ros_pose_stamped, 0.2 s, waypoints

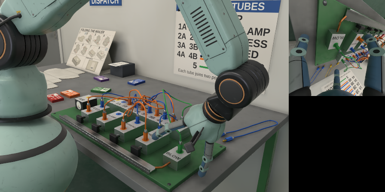R 193 -357 71, 29 52 -80, 36 71 60, 142, tips 0 -84 147, 71 41 146, -71 41 146. Base. Camera -350 -575 406, 79 51 -34, 54 -84 0
pose: {position: {x: 0.1930, y: -0.3567, z: 0.0705}, orientation: {x: 0.226, y: 0.922, z: 0.303, w: 0.085}}
gripper: {position: 0.1421}
thumb: {thumb_x: 0.0000, thumb_y: -0.0838, thumb_z: 0.1466}
index: {index_x: 0.0712, index_y: 0.0408, index_z: 0.1464}
middle: {middle_x: -0.0711, middle_y: 0.0411, middle_z: 0.1465}
base: {forward: 0.0000, left: 0.0000, turn_left: 0.000}

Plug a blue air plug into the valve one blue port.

pose: {position: {x: 0.1887, y: -0.3648, z: 0.0873}, orientation: {x: 0.231, y: 0.924, z: 0.288, w: 0.097}}
gripper: {position: 0.1250}
thumb: {thumb_x: 0.0000, thumb_y: -0.0698, thumb_z: 0.1466}
index: {index_x: 0.0610, index_y: 0.0357, index_z: 0.1465}
middle: {middle_x: -0.0605, middle_y: 0.0356, middle_z: 0.1465}
base: {forward: 0.0000, left: 0.0002, turn_left: 0.000}
